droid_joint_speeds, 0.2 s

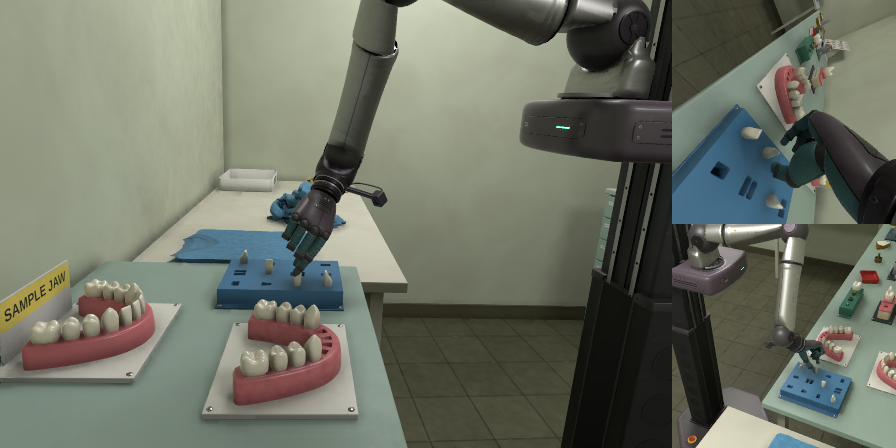R joints -6 80 -35 93 -71 -73 -14, 538 -50 71, 46 0 -89, 1 100 0, 17, tips 15 24 124, 15 69 126, 7 43 74, -10 41 66, -21 39 59. Torso joints 917. Base. Camera 529 755 352, -7 -97 -24, -100 6 4

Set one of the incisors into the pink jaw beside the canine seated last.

[0.03, 0.11, 0.04, -0.09, 0.05, 0.02, -0.03, 0.82, 0.000, 0.000, 0.000, 0.000, 0.000, 0.000, 0.000, 0.000, 0.000, 0.000, 0.000, 0.000, 0.000, 0.000, 0.000, 0.001, 0.000, 0.000, 0.00]
